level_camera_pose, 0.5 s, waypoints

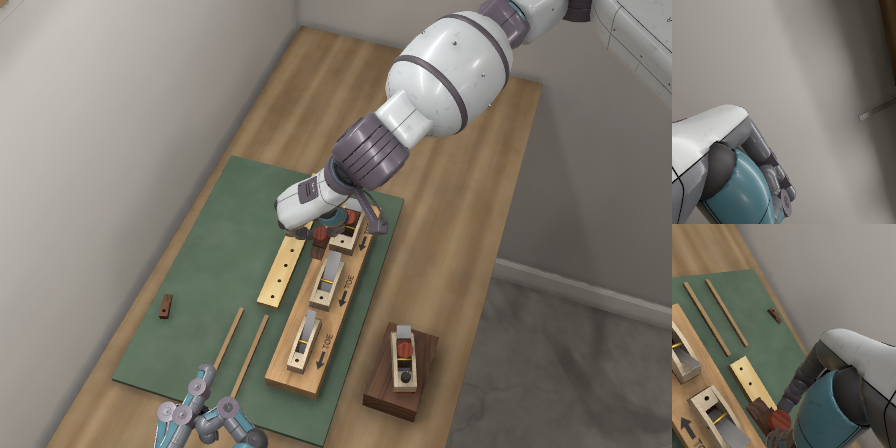R -22 956 671, 17 95 26, -98 18 -2, 10, tips 22 35 153, 24 76 155, 9 56 79. L -130 700 294, 4 -18 98, 100 0 -4, 0, tips 29 -54 100, 26 -60 154, 8 -54 93. Base. Camera 1130, 1 81 58, 100 -1 0
R494739418517595526402518498010t500500500i500500500m500500500 L467675324504482598600500496000t500500500i500500500m500500500 B500500500

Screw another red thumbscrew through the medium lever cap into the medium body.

R497746415530571563409541498000t501513497i502486496
